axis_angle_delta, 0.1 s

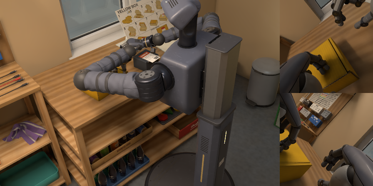R 587 -155 120, 52 34 -78, 59 52 62, 26, tips 15 26 124, 24 67 125, 6 67 125, -10 40 66, -21 39 60. L 512 -24 81, 3 0 -100, -100 2 -3, 49, tips 15 -14 124, 23 -80 125, 6 -76 125, -10 -40 66, -21 -39 60. Base. Camera -570 940 1064, 55 -57 -62, -75 -66 -6

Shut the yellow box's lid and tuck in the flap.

right position: -3.2 -1.5 0.0; rotation: 0.40 -0.61 -0.68 8.1; gripper: 2.6; thumb: 0.0 0.0 0.0; index: -0.1 -0.1 0.0; middle: 0.0 0.0 0.0; ring: 0.0 0.0 0.0; little: 0.0 0.0 0.0
left position: 0.0 0.1 -0.5; rotation: 0.36 0.93 -0.01 0.5; gripper: 5.1; thumb: 0.0 -0.1 0.0; index: 0.0 0.1 0.1; middle: 0.0 -0.5 0.1; ring: 0.0 0.0 0.0; little: 0.0 0.0 0.0
base: 0.0 0.0 0.0
